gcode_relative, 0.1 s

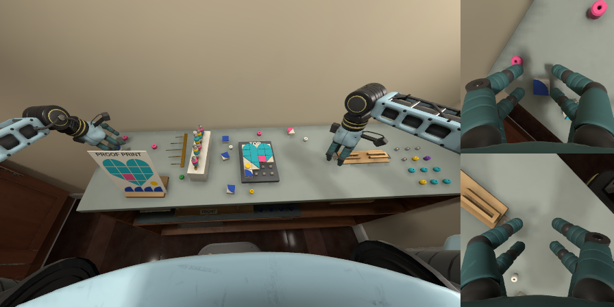R 416 -410 90, -19 -16 -97, -65 76 0, 36, tips 19 -26 131, 19 26 131, -19 26 131, -19 -26 131. L 550 444 63, 37 -15 -92, -77 -60 -21, 35, tips 19 26 131, 19 -26 131, -19 -26 131, -19 26 131. Base. Head -3 56. Camera 124 -3 572, 55 -3 -83, -5 -100 0

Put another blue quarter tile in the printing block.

T2 G91 G1 X0.1 Y0.2 Z-1.9 A0.0 B0.0 C0.0 S35.5
